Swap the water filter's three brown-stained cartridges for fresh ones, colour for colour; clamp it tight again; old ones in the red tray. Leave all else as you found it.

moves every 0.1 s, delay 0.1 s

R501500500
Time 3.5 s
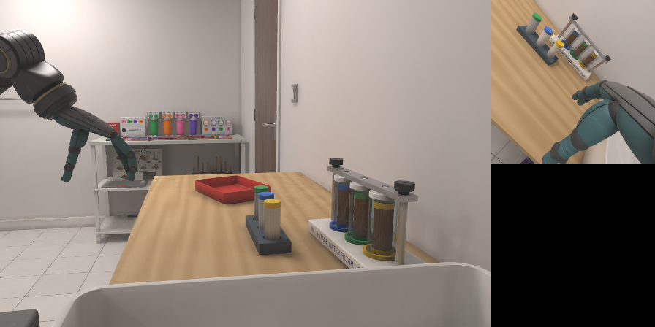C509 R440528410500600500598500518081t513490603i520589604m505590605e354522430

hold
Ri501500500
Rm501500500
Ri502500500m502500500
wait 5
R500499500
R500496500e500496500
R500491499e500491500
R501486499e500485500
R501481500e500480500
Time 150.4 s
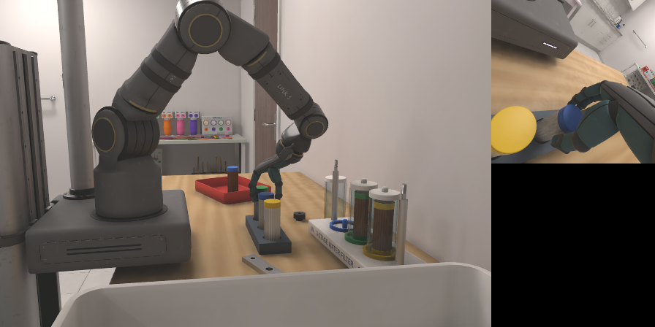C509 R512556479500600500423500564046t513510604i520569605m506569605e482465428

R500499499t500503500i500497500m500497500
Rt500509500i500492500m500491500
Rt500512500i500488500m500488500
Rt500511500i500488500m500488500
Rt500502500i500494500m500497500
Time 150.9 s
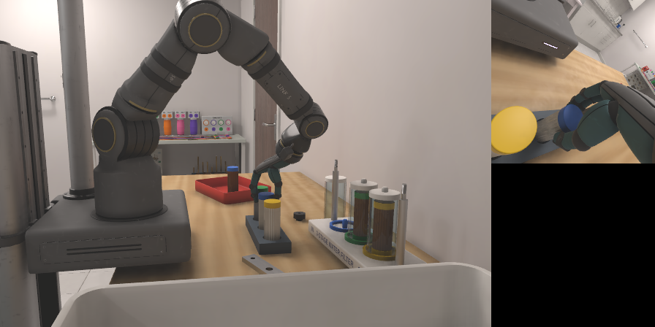C509 R512556479500600500423500564033t513516604i520562606m506561606e481465428

Rt501510498i499497499m500497498
Rt502521494i499493497m499493496
Rt503528491i498489496m499489495
Rt502525492i499487496
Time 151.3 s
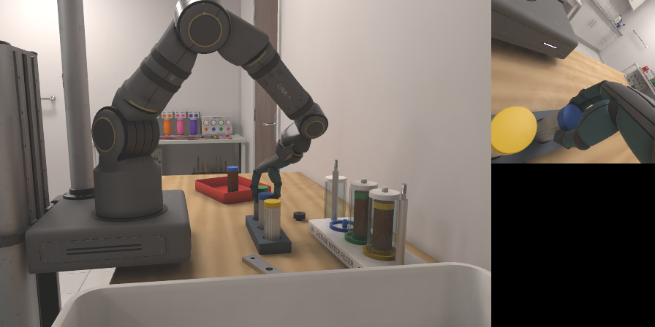C509 R512556478500600500423500564030t513517604i520560606m505559605e481465428

Rt502526492i498484496m500487496
R501498500
R501493500
R501485500
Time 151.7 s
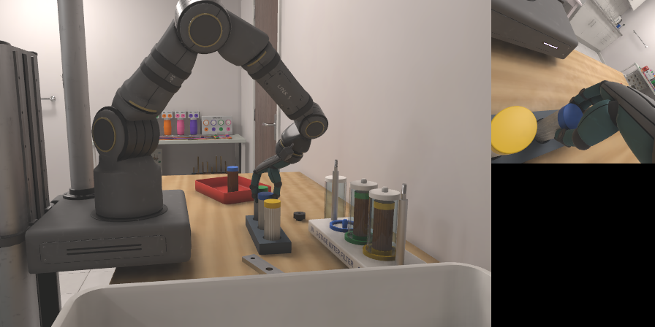C509 R512556479500600500423500564029t513518604i520560605m505559605e481465428

R501473499500501500500
R503464499500503500500
R509466498500509500500
R514474497500514500500
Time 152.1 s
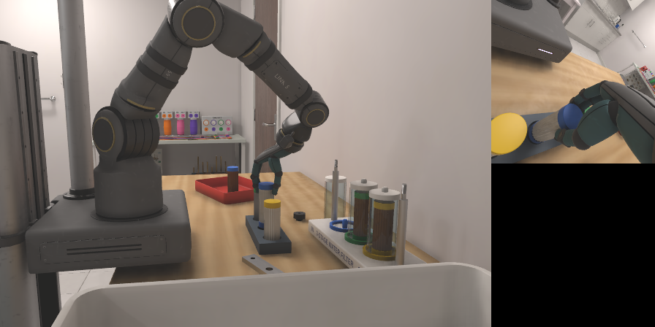C509 R513548478500600500424500565029t513518604i520560605m505559605e477461428

R520484496500519501500
R522490495500522501500
R524494495500524500500
R524496495500524500500
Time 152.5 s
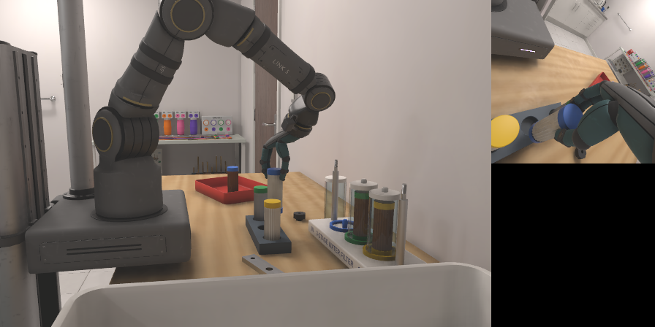C509 R519541477500600500439500579029t513518604i520560605m505559605e474459429

R524496495500523500500
R524496495500523500500
R524496495500524499500
R524497495500524499500
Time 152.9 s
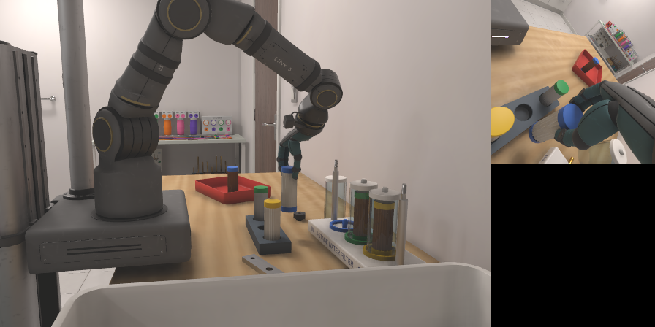C509 R527539476499600500464500593029t513518604i520560605m505559605e474459428

R524497496501524500500
R524496496501523500500
R524496495500524500500
R524496495500524499500
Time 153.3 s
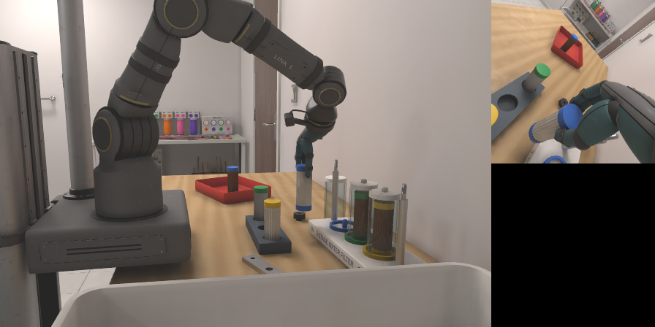C509 R535538474500600500492500600029t513518604i520560605m505559605e473459428

R524496495500524500500t501527491
R523496496500523500500
R523496496500523500500
R523496496500523499500
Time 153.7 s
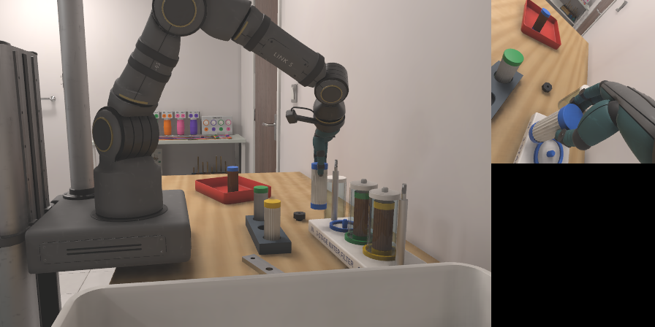C509 R544537472500600500521500598029t512518604i520560605m505559605e472458429

R524496495500524499500
R524497495500523500500
R522498495500522500500
R519501497500519500500
